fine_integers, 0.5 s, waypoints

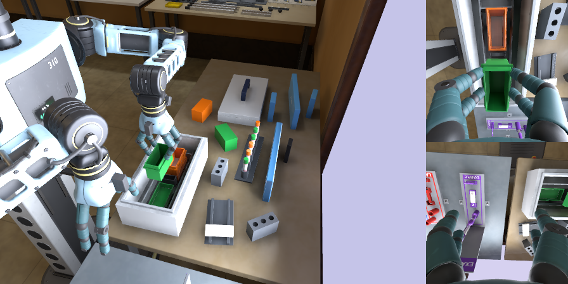R 381 -241 257, 0 0 -100, 0 100 0, 112, tips 19 -66 131, 19 66 131, -19 66 131, -19 -66 131. L 375 28 184, 0 1 -100, 100 -7 -1, 36, tips 19 26 130, 19 -27 131, -19 -26 131, -19 26 131. Base. Camera 641 -516 735, -16 73 -66, 98 21 0
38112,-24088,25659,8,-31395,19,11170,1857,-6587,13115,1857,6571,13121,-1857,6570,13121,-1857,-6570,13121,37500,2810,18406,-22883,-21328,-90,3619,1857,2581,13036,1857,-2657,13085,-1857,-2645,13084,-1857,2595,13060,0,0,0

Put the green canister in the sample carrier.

38103,-24082,25672,3,-31409,0,11170,1857,-6583,13116,1857,6567,13122,-1857,6567,13123,-1857,-6567,13122,37472,-457,17668,-22618,-21740,-2,2204,1857,1256,12647,1857,-370,12292,-1857,-356,12291,-1857,478,12331,0,0,0
